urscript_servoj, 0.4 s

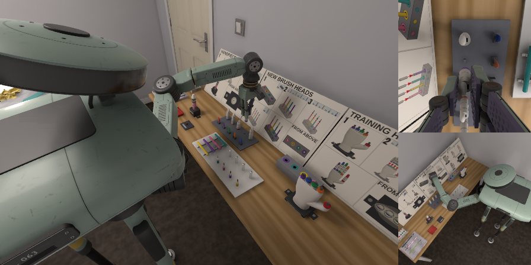R joints -64 106 79 94 73 99 63, 725 128 151, 1 0 -100, -99 11 -1, 14. Torso joints 603. Base. Camera 123 -383 723, 40 63 -67, 81 -58 -7
servoj([-1.1107, 1.8462, 1.3756, 1.6372, 1.2802, 1.7343, 1.1075])
rq_move(225)
set_torso([0.603])
set_base([0.000, 0.000, 0.0000])

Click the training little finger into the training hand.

servoj([-1.0324, 1.9336, 1.3045, 1.6945, 1.1710, 1.7781, 0.9333])
rq_move(239)
